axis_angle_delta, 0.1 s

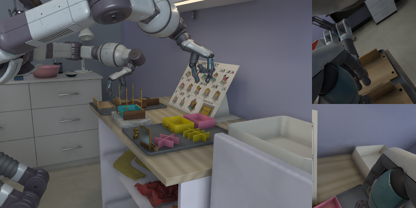R 902 -74 222, 4 -3 -100, 80 -60 5, 11, tips 22 36 153, 23 80 155, 9 54 93. L 543 421 63, -5 -2 -100, 95 32 -5, 20, tips 21 -38 153, 34 -78 154, 9 -78 154. Base. Camera 529 -1208 388, 15 96 -23, 99 -15 0

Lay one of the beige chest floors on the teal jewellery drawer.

right position: 0.0 0.0 0.0; thumb: 0.0 0.0 0.0; index: 0.0 0.0 0.0; middle: 0.0 0.0 0.0
left position: 0.0 0.0 -0.6; gripper: 2.0; thumb: 0.0 0.1 0.0; index: 0.0 0.0 0.0; middle: 0.0 0.0 0.0
base: 0.0 0.0 0.0
